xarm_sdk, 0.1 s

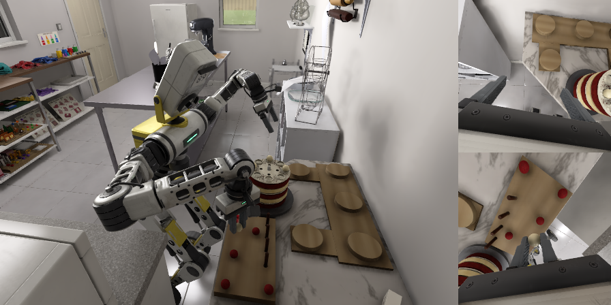R 428 -285 133, 0 -1 -100, -51 -86 0, 23. L 373 261 198, 50 5 -87, 9 -100 0, 110. Base. Camera 602 -732 676, -35 77 -53, 91 41 0
right.set_servo_cartesian([427.7, -285.2, 133.2, 179.8, -0.3, -30.4])
right.set_gripper_position(180)
left.set_servo_cartesian([373.4, 260.5, 198.1, -179.9, -30.0, 5.1])
left.set_gripper_position(850)
base.move(0.0, 0.0, 0.0)

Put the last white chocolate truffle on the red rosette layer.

right.set_servo_cartesian([432.2, -240.4, 157.2, 179.9, -0.2, -30.4])
right.set_gripper_position(173)
left.set_servo_cartesian([373.5, 260.6, 198.4, -180.0, -30.0, 5.1])
base.move(0.0, -0.1, 0.0)
